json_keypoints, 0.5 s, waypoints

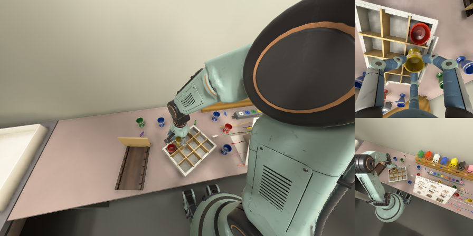R 332 131 106, -1 -1 -100, 98 20 -1, 39, tips 0 -26 146, 24 14 146, -24 15 146. Base. Camera 47 196 685, 59 -11 -80, -18 -98 0
{"arm": {"points": [332.5, 131.4, 226.4, 302.9, 124.8, 106.6, 360.8, 136.6, 106.2], "thumb": [0.0, -25.8, 146.0], "index": [24.3, 14.4, 145.9], "middle": [-24.4, 14.8, 146.2]}, "base": [0.0, 0.0, 0.000]}

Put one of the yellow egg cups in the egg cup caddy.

{"arm": {"points": [332.3, 130.4, 191.1, 310.2, 125.3, 71.2, 353.4, 134.2, 71.0], "thumb": [0.0, -11.5, 140.5], "index": [5.6, 5.0, 137.9], "middle": [-5.6, 3.9, 137.7]}, "base": [0.1, -0.1, 0.000]}
